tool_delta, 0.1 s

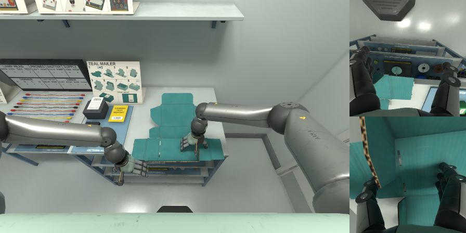R 113 772 373, 0 100 1, -100 0 2, 126, tips 0 -73 145, 23 71 146, 0 71 146, -23 71 146. L -227 757 227, 3 100 0, -100 3 2, 126, tips 0 85 139, 23 -83 142, 0 -83 141, -23 -83 141. Base. Head 0 52. Camera 1640, 0 79 61, 100 0 0

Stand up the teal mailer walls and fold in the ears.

R504499509500501500486t500507502i500497501m500497501r500496501 L498500500500500500499t500500500i500500500m500500500r500501500 B500500500
